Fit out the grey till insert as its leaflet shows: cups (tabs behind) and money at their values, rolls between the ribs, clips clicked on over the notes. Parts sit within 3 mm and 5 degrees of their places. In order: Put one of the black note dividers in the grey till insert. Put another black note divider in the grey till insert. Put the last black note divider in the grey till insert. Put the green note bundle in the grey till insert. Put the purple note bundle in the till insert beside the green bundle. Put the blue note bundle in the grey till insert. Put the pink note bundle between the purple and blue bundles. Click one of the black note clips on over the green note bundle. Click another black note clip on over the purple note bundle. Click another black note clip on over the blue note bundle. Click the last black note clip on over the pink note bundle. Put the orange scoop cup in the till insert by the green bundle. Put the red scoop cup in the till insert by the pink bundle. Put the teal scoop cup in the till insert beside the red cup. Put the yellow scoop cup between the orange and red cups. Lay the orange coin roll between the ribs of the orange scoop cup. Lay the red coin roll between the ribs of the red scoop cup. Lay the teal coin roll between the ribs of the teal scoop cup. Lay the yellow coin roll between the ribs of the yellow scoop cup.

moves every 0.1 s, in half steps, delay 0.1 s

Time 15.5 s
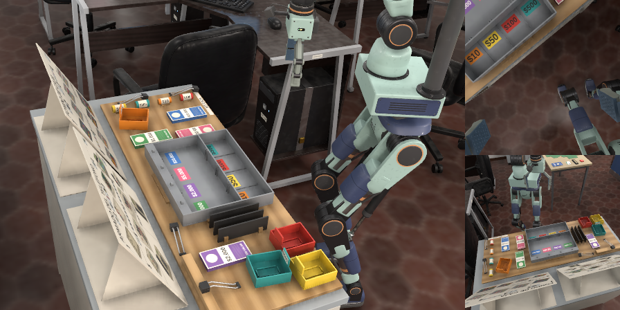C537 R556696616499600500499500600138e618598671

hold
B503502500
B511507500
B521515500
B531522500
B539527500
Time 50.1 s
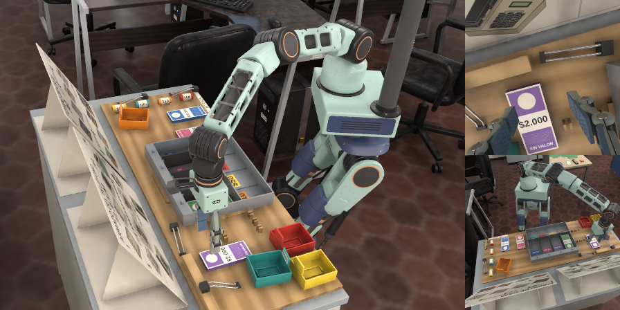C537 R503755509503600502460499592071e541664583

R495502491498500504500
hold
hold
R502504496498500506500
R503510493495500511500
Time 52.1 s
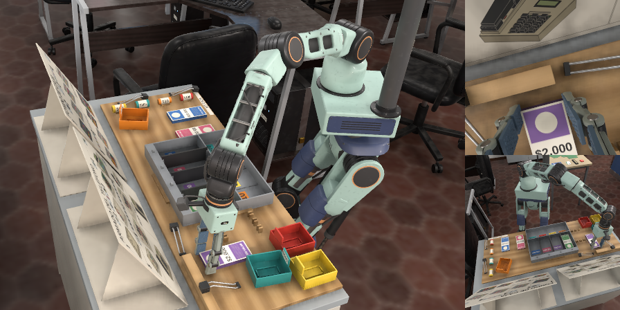C537 R502765503488599495459500591057e543664581

hold
R500480500
R500458500
R500426500
R499406502
R497398514499500502500
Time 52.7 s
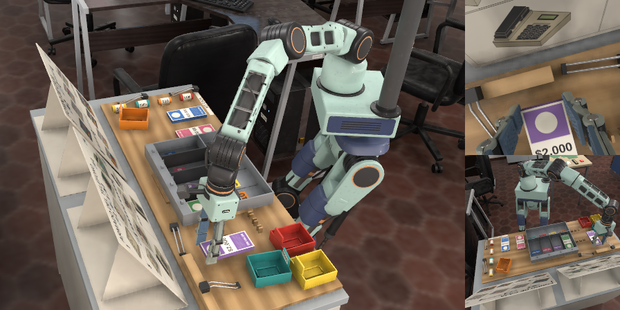C537 R502754503487599494459500591057e544658582

R493404532498500506500
R486434566495500511500
R480470591494500515500e502402581
R475490604493500517500e507410583
R477494609493500517500e519418575
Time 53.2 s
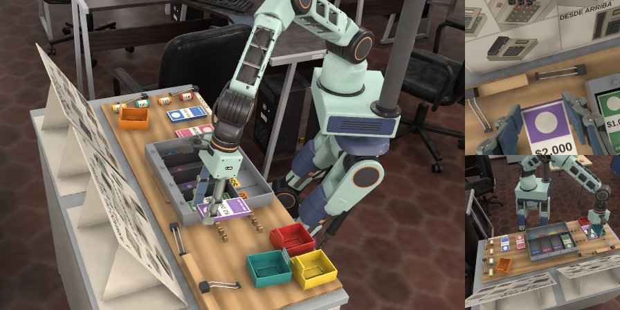C537 R499736519477597490459500591057e545635597

R480498608493500517500e529430566
R479498606493500517500e536440554
R477498605494500519500e540446544
R477498603494502519500e545454533
R479500599493502517500e548462520
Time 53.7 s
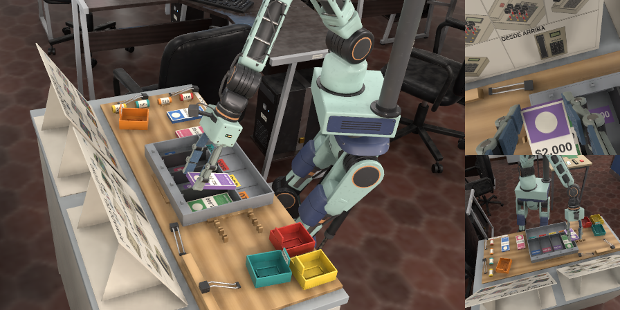C537 R492736548460590482459500591057e554615614

R480500591494500515500
R486502566497500512500
R494506536
R498512521501502503500
R496518520e548516431
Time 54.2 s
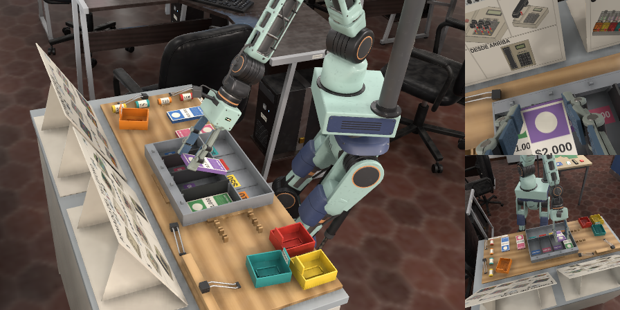C537 R489736566451584478459500591057e566608614

R497506514498500504500e565520419
R498494506e543512453
Re515504484
R497498503
hold
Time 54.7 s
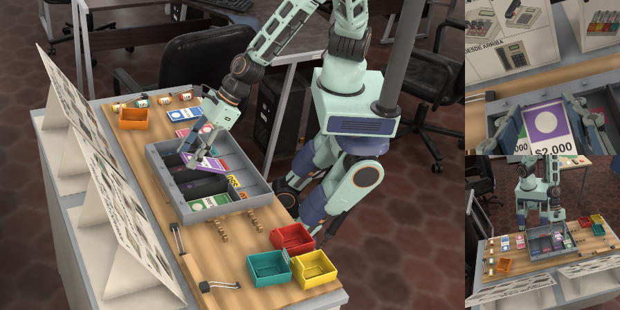C537 R488737569450584477459500591057e577611601

hold
R504516502
R506532502499500502500
R502542501
R500546500
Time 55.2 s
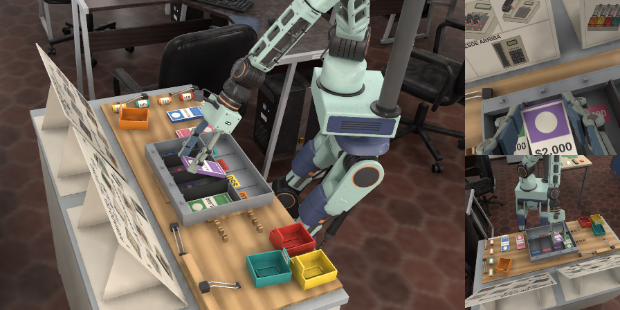C537 R489742569450583477459500591057e579615594

R499544502
R500536500
R500524500
R500514500
hold
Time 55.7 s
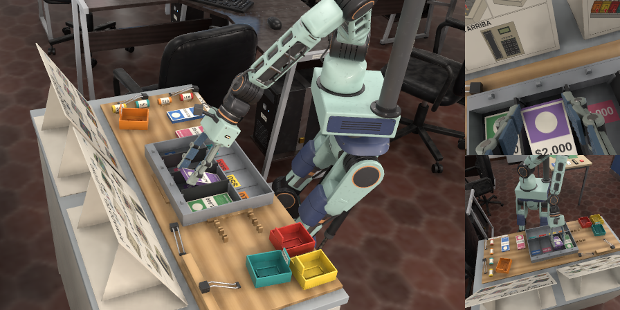C537 R489752569449583477459500591057e580626582

hold
hold
hold
R500500500500500500511
hold
hold
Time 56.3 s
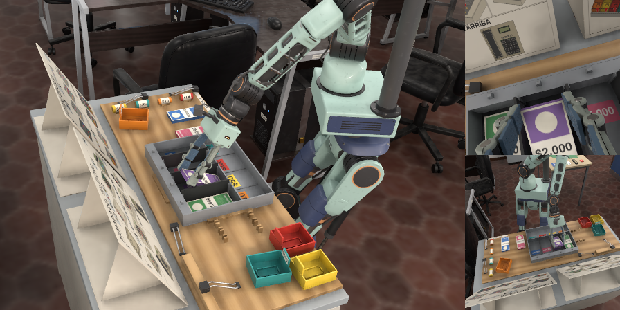C537 R489752569449583477459500591060e580626582

hold
R500492504
R501474513501500498500
R502468538502500494500e483454552
R504476575505500489500e467450571
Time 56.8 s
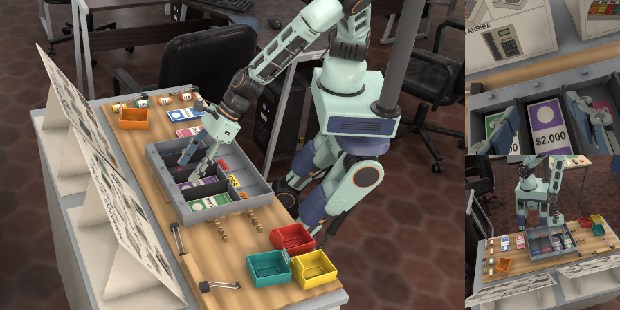C537 R489748571450584477459500591068e580623585

R506486602507502483503e456452581
R507494611507500483503e457464573
R506500613507500483500e463478554
R507504611508500481500e470490535
R505502614509500482500e473498524
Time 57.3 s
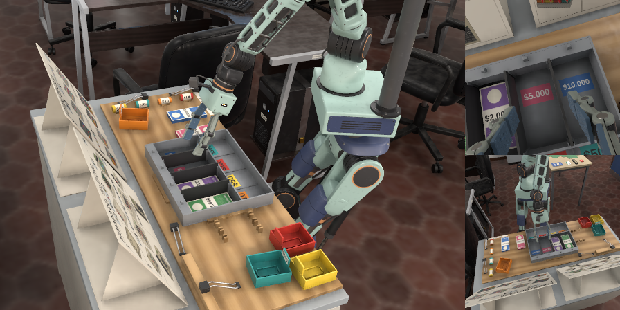C537 R491746599462591483459500591071e570612603

R507502615509502482500
R508506613509502482500
R507510611508500481500
R505514610507500483500
R505520610509500484500
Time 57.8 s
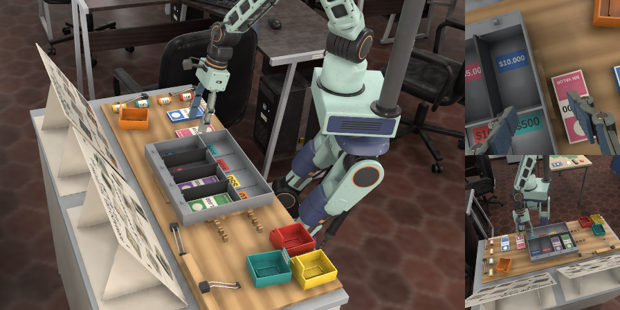C537 R493747630478597489459501591071e561614608

R507522611509500484500
R508522609509500484500
R507522611509500484500
R505522610509500484500
R504520592508502486500
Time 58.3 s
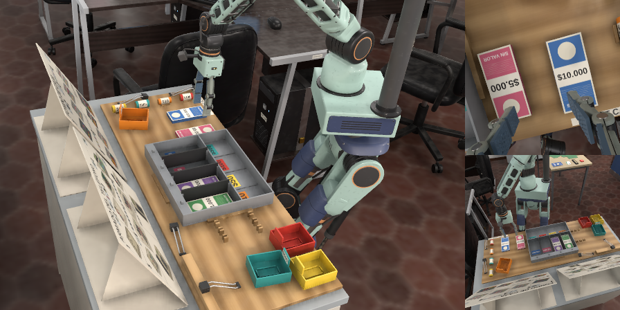C537 R495753660493600496459501591071e544623614

R504514569506502490500
R502508538504500495500
R500502515
hold
hold
